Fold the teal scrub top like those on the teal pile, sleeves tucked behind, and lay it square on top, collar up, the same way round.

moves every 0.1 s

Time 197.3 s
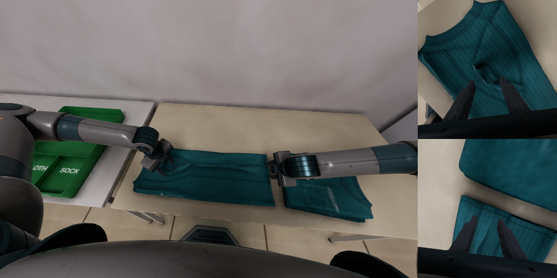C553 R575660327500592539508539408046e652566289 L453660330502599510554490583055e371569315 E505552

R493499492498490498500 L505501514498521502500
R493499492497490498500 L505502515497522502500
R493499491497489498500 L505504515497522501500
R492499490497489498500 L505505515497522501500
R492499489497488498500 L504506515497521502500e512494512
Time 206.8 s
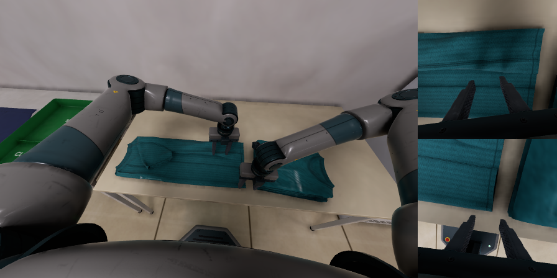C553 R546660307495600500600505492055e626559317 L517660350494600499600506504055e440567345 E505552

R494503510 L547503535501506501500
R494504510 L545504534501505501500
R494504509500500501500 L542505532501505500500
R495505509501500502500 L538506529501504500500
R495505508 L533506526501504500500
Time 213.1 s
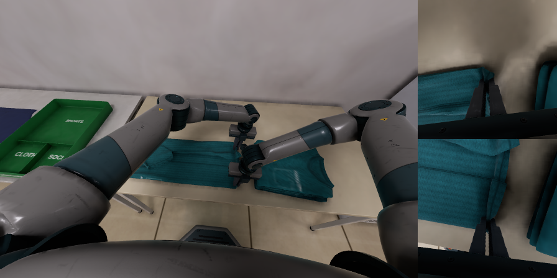C553 R537676316492600501599508492007e617570320 L541676369492600501599508492008e473579339 E505552

R494488500e496489505 L493489500
R492481500 L491481500500500499500
R488473500500500499500 L488473501
R485467500 L485466500e479479510
R482462501500500498500 L482462500500500499500e476475511
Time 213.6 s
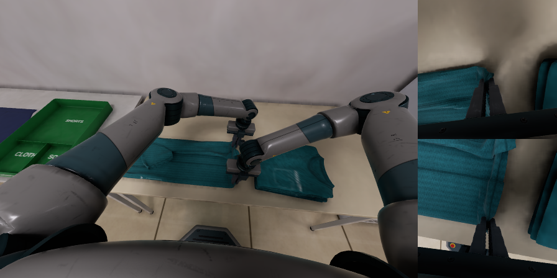C553 R533668316492600501599508492007e614564323 L538668369492600501599508492007e467574341 E505552

R481460500 L479460501500500498500e471474511
R478460500499500498500 L478460501e469476509
R477461501499500498500 L477460501499500498500e471477508
R475463501 L476462501e471478506
R475465501500500498500 L475464501499500499500e472479505
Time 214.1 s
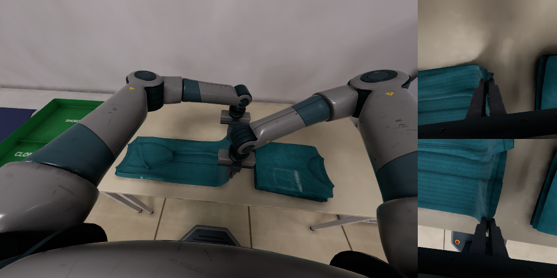C553 R525651317495600500600505492007e606553328 L529651370495600501600505492007e454563345 E505552

R474466501500500498500 L474466501e469481503
R474468501500500498500 L474468501500500498500e471482503
R473471501 L472471502
R472473502500500498500 L471473502499500498500
R471476501 L471476502
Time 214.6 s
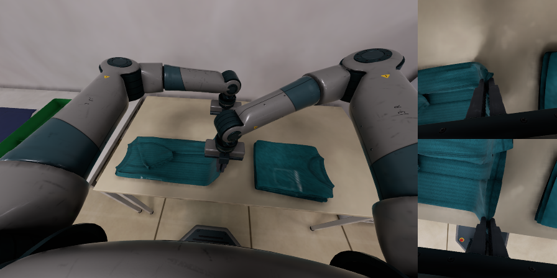C553 R514638318497600500600503492007e594544332 L518638371497600501600503492007e440555346 E505552

R471478502500500498500 L471478501
R472482501 L472482501500500499500
R474486501500500499500 L474485501500500499500
R477489501500500499500 L478488501500500499500
R482492501 L482491501
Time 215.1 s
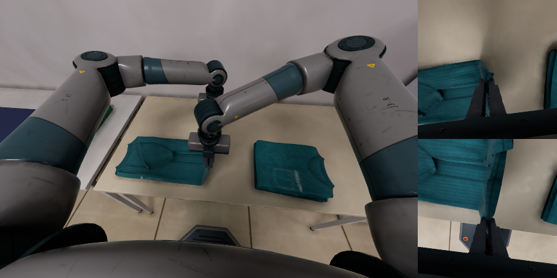C553 R503631318499600500600501492007e582539335 L507631372499600500600501492007e428551345 E505552

R488495500 L487495500
R492497500 L492497500
L496498499
hold
hold
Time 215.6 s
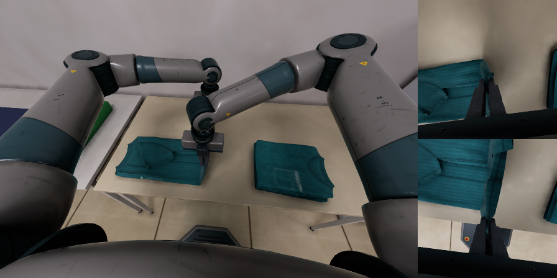C553 R499630319500600500600500492007e578538335 L503630372499600500600501492007e424550344 E505552

R500499498 L500499499500500499500
hold
hold
hold
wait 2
R501499499 L502499498
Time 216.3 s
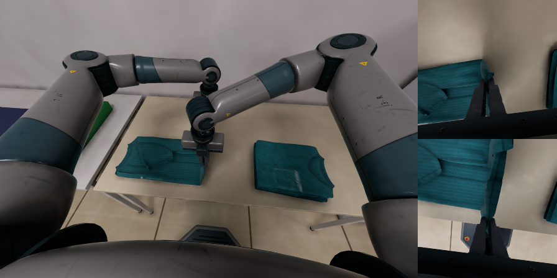C553 R499630319500600500600500492007e578538335 L503630372500600500600500492007e424550344 E505552

hold
hold
L501499499
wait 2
B500503500
B500511500
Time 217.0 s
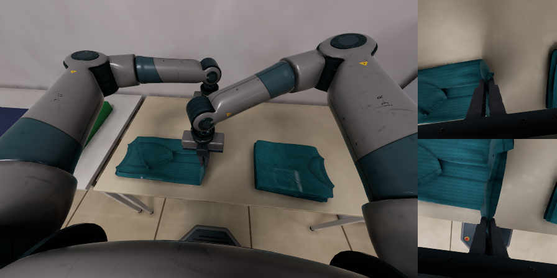C553 R499630319500600500600500492007e578538335 L503630372500600500600500492007e424550344 E505552

B500523500
R497500499500500499500 B500536500
B500547500
B500556500
B500562500
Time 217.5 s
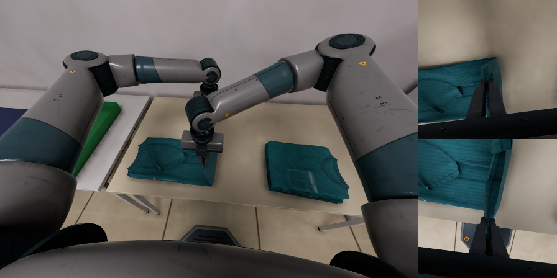C553 R498630319500600500600500492007e577538335 L503630372500600500600500492007e423550344 E505552

B500566499
B500567499
B500566500
B500563501
B500556500
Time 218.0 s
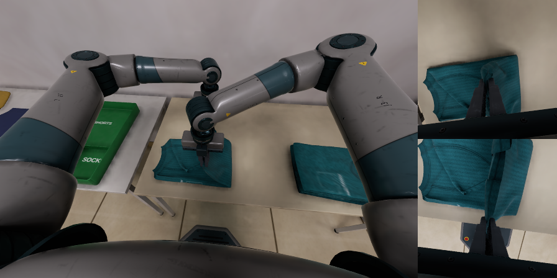C553 R499630319500600500600500492007e578538335 L504630372500600500600499492007e424550344 E505552

B500548500
B500537500
B500526500
B500512500
hold
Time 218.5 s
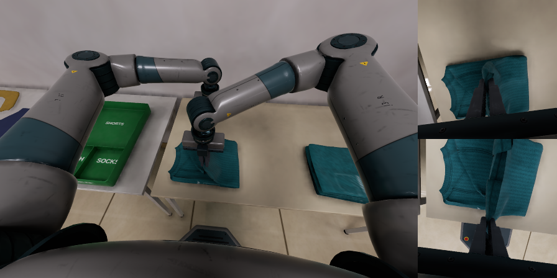C553 R500630319501600500600499492007e580538335 L505630372501600500600499492007e426550344 E505552

hold
B500500500
R498500499 L497500499
R495501499 L495501499
R493504499 L493503499500500501500
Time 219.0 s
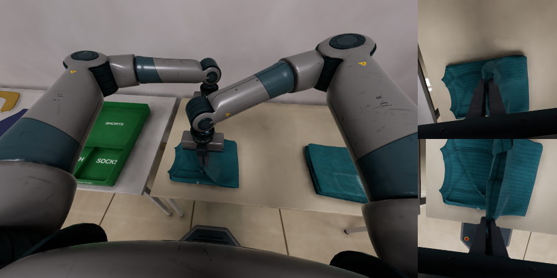C553 R499630319500600500600500492007e578538335 L503630372500600500600500492007e424550344 E505552

R492507500500500501500 L492506500
R489510500 L488510500
R485514501 L484514501
R480518501 L480518501
R477521501 L477521501
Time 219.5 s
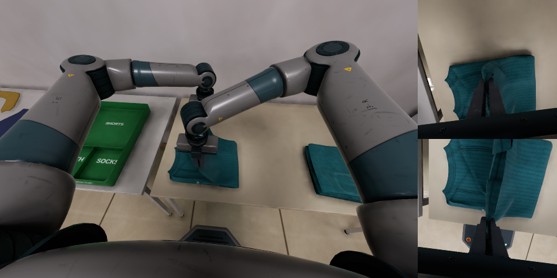C553 R493635319499600500600500492007e572543336 L498635373499600500600501492007e420553343 E505552

R477523501 L476523500
R477524501 L477524500
R478525501 L478524500
R479525501 L479525500
R480525501 L480525501e488513495
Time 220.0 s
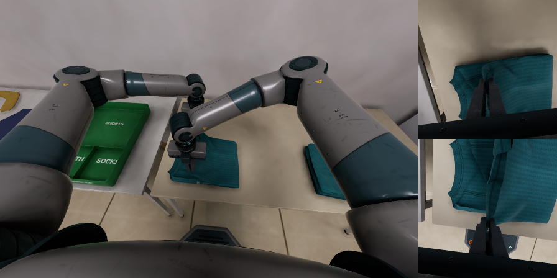C553 R484646320500600500600500492007e562551337 L488645373500600500600500492007e412559341 E505552

R481525501 L480525500e489513495
R482525500 L481525500e490513495
R483525500 L482525500e489514494
R484525500 L483525500e492515495
R484525501 L484526500e492513495
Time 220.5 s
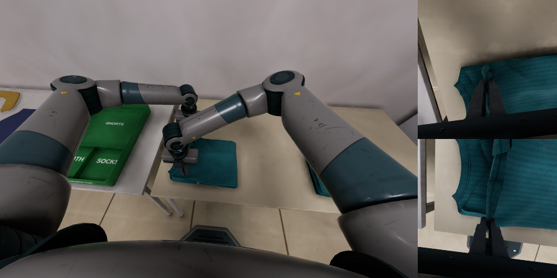C553 R476657321500600500600500492007e554560336 L480657374500600500600500492007e407565338 E505552

R486524501 L485524500e493514495
R488523501 L487523500e494514495
R490520500 L490519500e496512496
R492516500 L493516500
R494512499 L495512499
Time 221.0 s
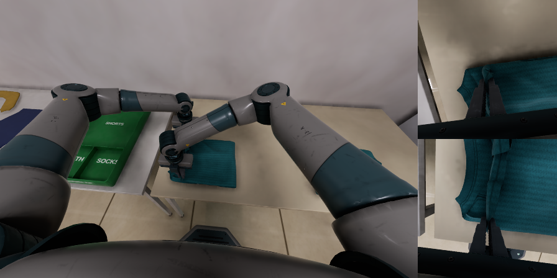C553 R471666321500600500600500492007e548567334 L475666374500600500600500492007e405569336 E505552

R497507499 L496508499
R498504499
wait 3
R501499499
hold
L501500499
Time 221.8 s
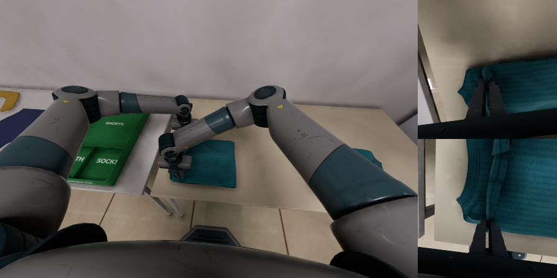C553 R469669321500600500600500492007e547569334 L473669374500600500600500492007e404571336 E505552

R501500499 L501501499
R502501499500500500511 L502501499500500500511
R503502499500500501500 L502501499500500501500
R503501499500500502521 L502500498501500502514
R503500500501500503500 L502500497501500503500
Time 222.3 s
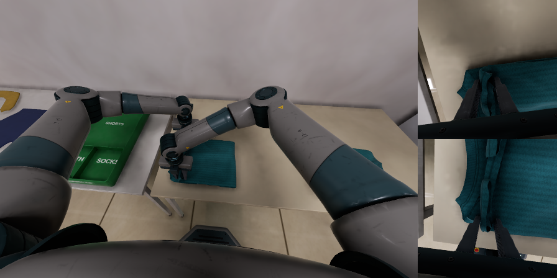C553 R470669321498600500600502492033e548569334 L474669374498600500600502492032e405571336 E505552

R502499502501500503506 L502499496501500503506
R500499503501500503500 L500499495500500503500
R497499503500500504500 L496498495500500504500
R493499501500500505500 L492498497500500505500
R489498501500500506500 L489498499501500506500
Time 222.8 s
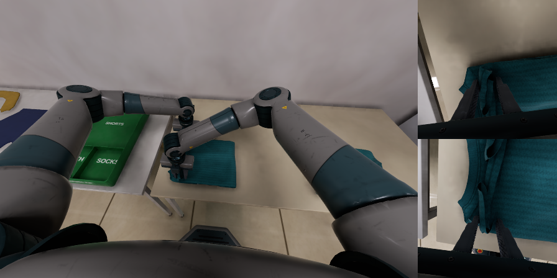C553 R469669323493600500599507492039e551570334 L472669373493600500599507492038e407570337 E505552

R485498500501500506500 L486498500501499506500
R483497501501500506500 L483498500501500506500
R482498501501500506500 L482498500500500506500
R482498501501500506500 L481498500500500506500
R482498500501500506500 L482498500500500506500
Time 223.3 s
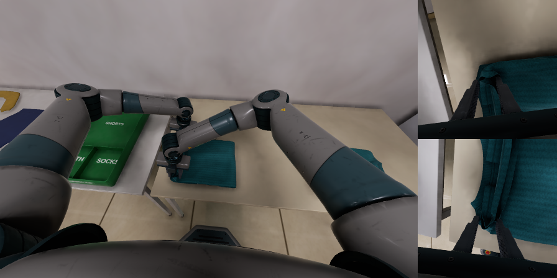C553 R461669323484599501598516492039e550572334 L465669373484599501598516492038e406569337 E505552

R482498501501500506500 L482497501501500506500e500495501
R482497501500500505500 L482497500501500505500e497493500
R483496501500500504500 L483496501501500504503e497494500
R484495500500500503500 L484495501500500503500
R485491500501500502506 L486491501500500502505
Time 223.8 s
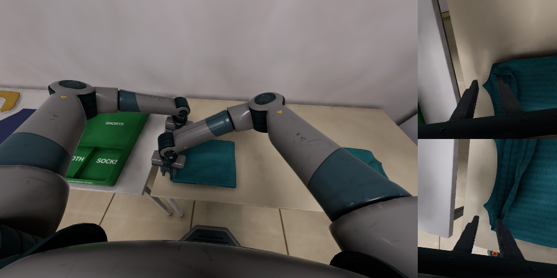C553 R454668324479598501597522492039e548574333 L458668374478598502597522492044e404567337 E505552

R487486500500500500500 L487486500500500500500
R492480500500500498504 L492480499500500498504
R498476499500500496500 L497475499500500496500
R501478498500500496500 L502477499500500496500
R502485498 L502484499
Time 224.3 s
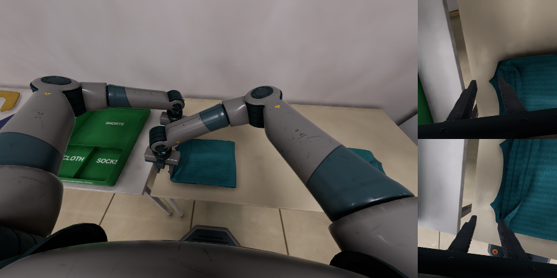C553 R451660324482598502598518492049e544569333 L455660374482598502598518492048e398562335 E505552

hold
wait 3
R501499499
hold
hold
hold
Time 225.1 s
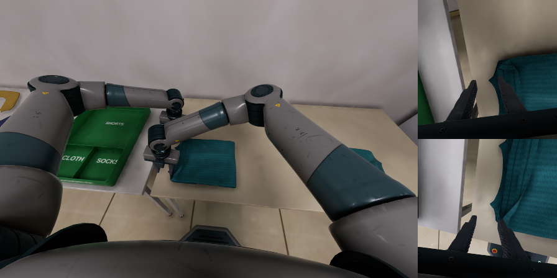C553 R451659324483598501598518492049e543567333 L455659374482598502598518492048e398562335 E505552

L501499499500500500503
hold
R502498499 L502498499
R503497499 L502497499
R505496499 L505496499
R508496498 L508496498
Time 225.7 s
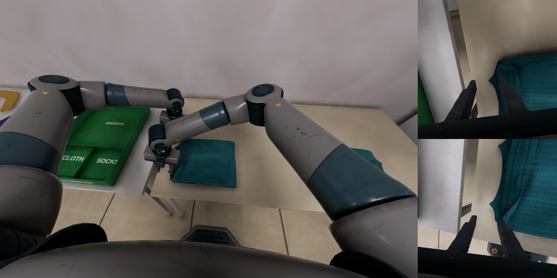C553 R452659324483598501598518492049e544567333 L456659374482598502598518492051e398562335 E505552

R514496497 L515496498
R521496497 L522496498
R530496496 L530495498
R539496496e534492505 L538496498e532501513
R546496494 L545496497e538501514
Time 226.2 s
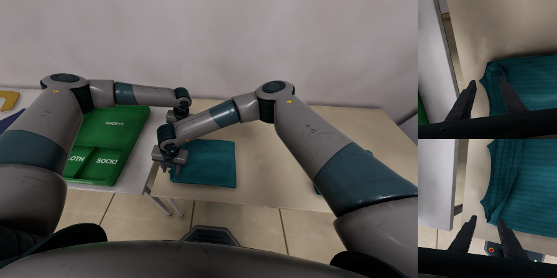C553 R461657323482598502598518492049e553565335 L465657374483598502598517492051e405562338 E505552

R551497493 L551497497e545502515
R555498492 L556497497
R559499492 L560498497
R562499493 L562499497
R564500492 L564500496500500500500
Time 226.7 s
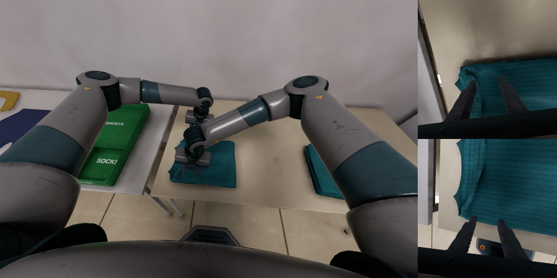C553 R484657321482598502598518492049e574562336 L488657373482598501598518492051e425563343 E505552

R565501492 L564500496e561507506
R564501491 L564501496e562507503
R562502492 L562501497e560505500
R559503492 L560503496
R555504493e554495480 L556504497
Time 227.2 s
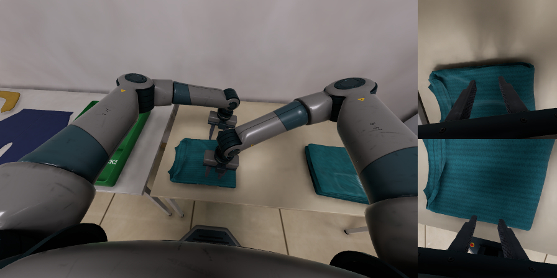C553 R510658318482598502598518492049e600561330 L514658373482598501598518492051e449566345 E505552

R551504493e549495479 L551504497
R545505494e543495480 L544505497
R538506494e534497482 L538505497
R529507496 L529506498
R521506497 L521505499
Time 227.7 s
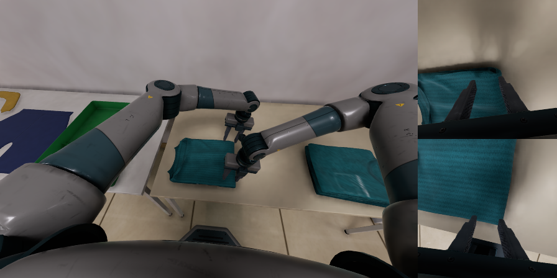C553 R529660316482598502598518492049e617559322 L533660372482598501598518492051e469570342 E505552

R513505497 L513505499
R507504498 L507504499
R503504498 L503503499
L501502499
R500501499
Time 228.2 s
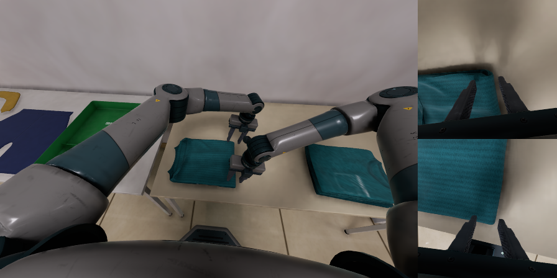C553 R533662316482598501598518492049e621560320 L537662372482598501598518492051e473571340 E505552

hold
L499499499
hold
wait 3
R498499499 L497499499
hold
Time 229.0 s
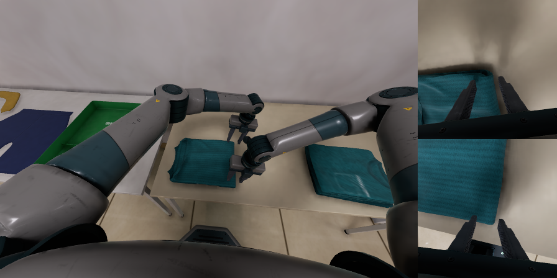C553 R533662316482598501598518492049e621560320 L537663372482598502598518492051e473572340 E505552

hold
R498499500 L498498499
hold
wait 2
R499501499 L499501499
R499503499 L499503499
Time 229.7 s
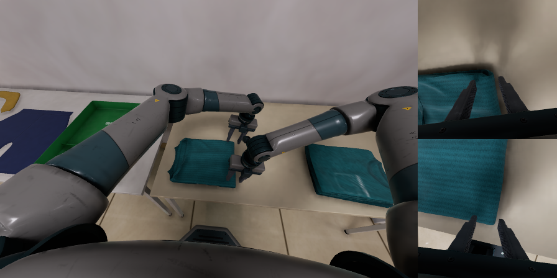C553 R532662316482598501598518492049e620560320 L536662372482598502598518492051e472572340 E505552

R499507498 L499506499
R500510499 L498509499
R500513499 L498512499
R500514499 L498514498
R499515499 L498515498
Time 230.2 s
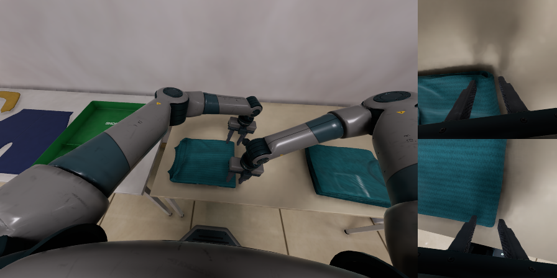C553 R533667316482598501598518492049e620564320 L536667372482598501598518492051e473574340 E505552

R499515499 L498515498
R499514499 L498514498
R499513499 L499513498
R499509499 L499510498
R499507499 L499507499
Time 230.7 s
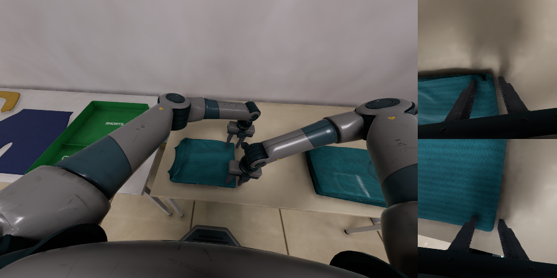C553 R533673316482598501598518492049e620568319 L536673372482598501598518492051e474579338 E505552

R499506499 L499505499
R499506499 L499505499
L499504499
R499501499500500500497 L499502499500500500495
L498501499
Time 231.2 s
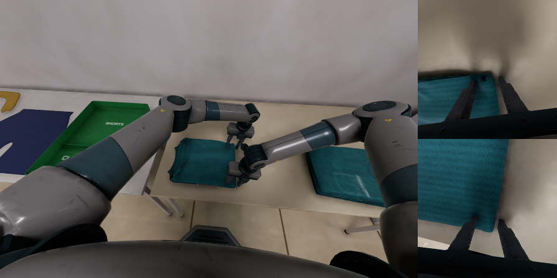C553 R533675316482598501598518492048e619570319 L536675372482598502598518492046e475580338 E505552

R498500500500500500494 L497500499500500500496
R498500500 L497500499
R497500500500500500495e496497503 L497500499500500499493
L497500500
R498499499500500500495 L497500499500500499497
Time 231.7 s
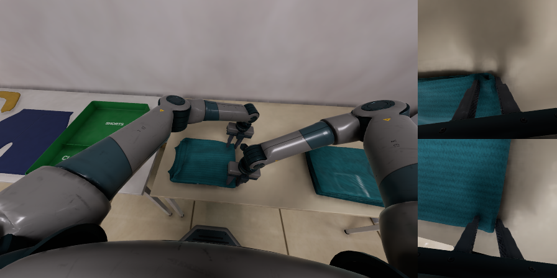C553 R532675316482598501598518492038e619570320 L535675372482598502598518492036e474580338 E505552

R498500499 L497500499
R498500499500500499495 L498500499500500500495
R498500499 L497499499
R498500499500500499495 L497500499500500500494
R498500499500500500500
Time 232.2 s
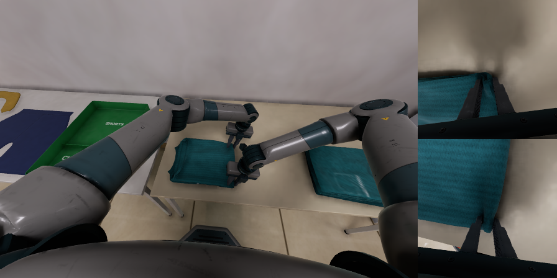C553 R531675316482598501598518492025e618570320 L534675372482598501598518492025e473580338 E505552

R497500499500500500495 L497500499500500500495
hold
R497500499500500500495 L497500499500500500494
L496500500
R497500499500500500493 L496501500500500499493e499498501
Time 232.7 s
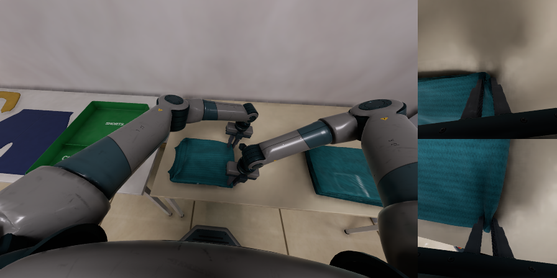C553 R531675316482598502598518492018e617570321 L534675372482598501598518492018e472580338 E505552

R497500499 L496501500e499498501
R497500500500500500496 L496501499500500500495
R497500500 L495501500
R497500499500500500497 L496502500500500500494
R497500499 L496502500500500500494
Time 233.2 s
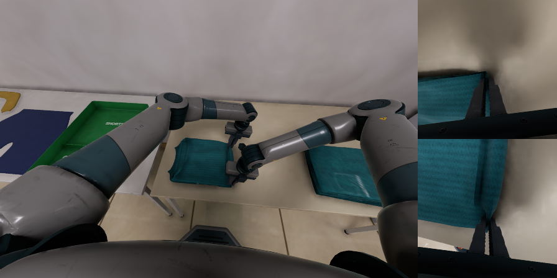C553 R530675317482598502598518492008e617570321 L533674372482598501598518492008e472578339 E505552

R496500499 L496503499
L496503499
R496500499
L496503500
hold
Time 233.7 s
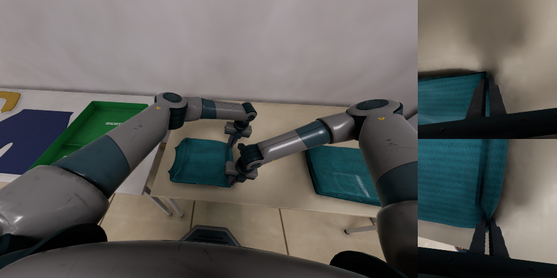C553 R529675317482598502598518492008e616570321 L533674372482598501598518492008e471578339 E505552

hold
hold
R498498499 L496501499
R498497499500500499500 L496500499
R498493499 L496496499500500499500
R497490499499500498500 L496492499
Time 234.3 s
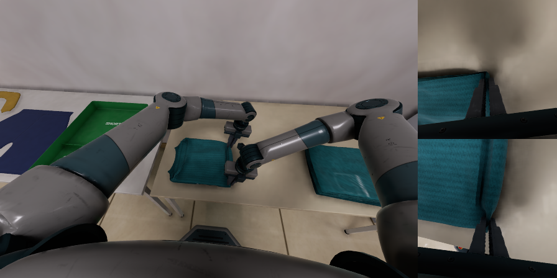C553 R529674317483598502598517492008e615570322 L532674372483598501598517492008e470578340 E505552

R497485499499500498500 L496486499500500498500
R496481499500500497500 L497481499500500498500
R497476499500500497500 L497476500500500497500
R496472499500500496500 L497471500500500496500
R497467499499500496500 L497466500500501496500
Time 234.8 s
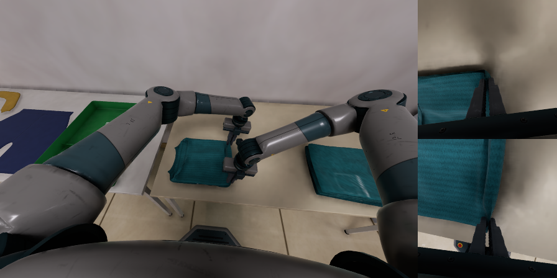C553 R528666316486599501599514492007e613564324 L531666372486599501599514492007e465574342 E505552

R496463499499500495500e487468510 L497462499500501495500
R496459499499500495500e487465509 L498459499500501495500
R497457499499501494500e487462509 L498457499499500495500
R498456499499501494500 L499455499499500495500
R499455499500501494500 L500455499499500494500e484477505
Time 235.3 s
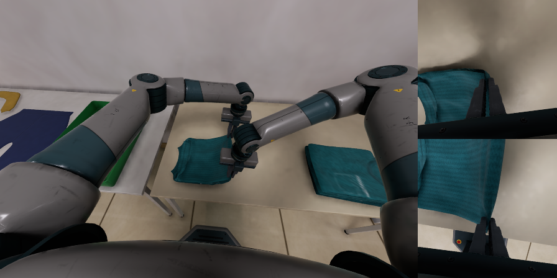C553 R527651317493600501599507491007e608549327 L531651372493600501599508491007e456565345 E505552

R500455498499500494500 L501454499499501494500e485476504
R500455498499500495500 L502455498499501494500e486477503
R501455498499500495500 L503454498499501495500e489479502
R502456498499501495500 L503455498499500495500e491480502
R504456498499501494500 L505455498499500495500e492480501
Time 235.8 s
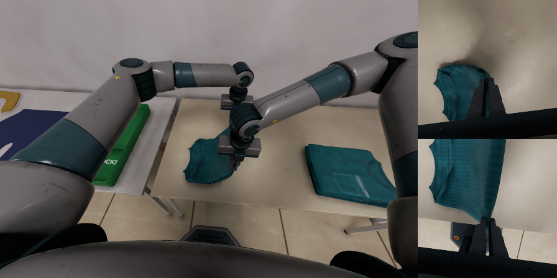C553 R528631316501600500600499490007e605533327 L532631372502600500599498490007e450554346 E505552

R505455498499501494500 L505455498499501495500e493480501
R506455498500500494500e497476495 L506456498499501495500e495480500
R506457498499500494500e497466491 L508457497499501494500
R508458498499500494500e498465489 L510457497499500494500
R509458498499501494500e499461487 L511457497499500494500
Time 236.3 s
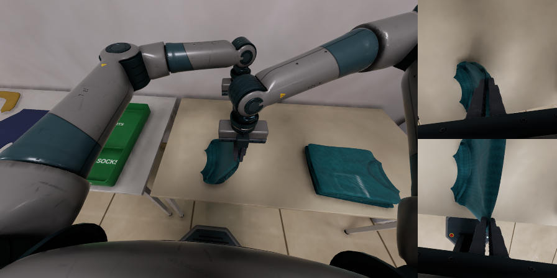C553 R530612316509600499599491489007e603518324 L535612371510600499599490489007e447545346 E505552

R510459496499501494500 L511458497500501495500
R512460496499501494500 L513459497500501495500
R513461496499500495500 L515461496499501495500
R515462497499501495500 L516462496499501494500
R517463496499501494500 L517463496499500494500
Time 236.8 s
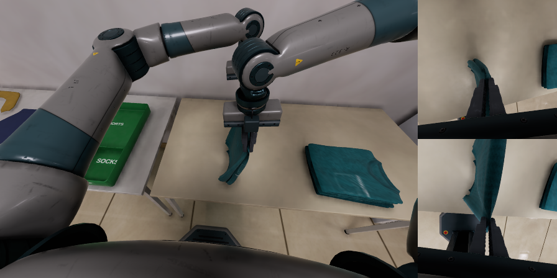C553 R535597315516599498598484489007e605506318 L540597370516599498598484488007e449538346 E505552

R518464496499501494500e507478485 L518464495499500494500
R519466495499500494500e508479484 L520466495500500494500
R520468495499500494500e510481484 L521467495500501494500
R522470495500500494500e511485484 L524469494500501494500
R523471495500501494500e512487484 L525471495499501495500
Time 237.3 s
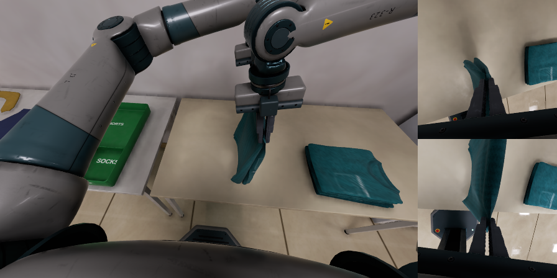C553 R544581314525597497596475488007e610497311 L550581369525597497596475488007e454533345 E505552

R525473495499501494500e514489484 L527473495499500495500
R527475494499501494500e516490483 L528475494499500494500
R529478493499501494500e517493484 L530477493500500494500
R531479493499501494500e518494483 L531480493500501494500
R532482493499501494500 L533482493500501494500
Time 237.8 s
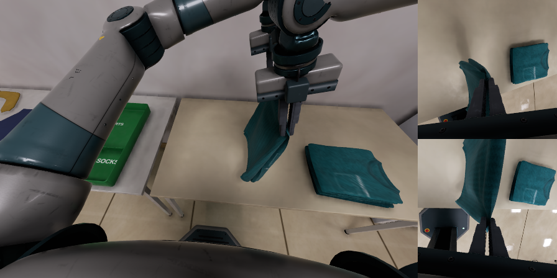C553 R556571312532595496594468487007e617492303 L562571367532595496594468488007e463529343 E505552

R532484493499500494500 L533485493500501494500
R531488493499500495500 L532488493500500495500e525495493
R529491494500500495500 L530490494500500495500
R526493494500501496500e515501486 L526492494499500496500
R522494495500500496500e512496486 L523494494499500496500
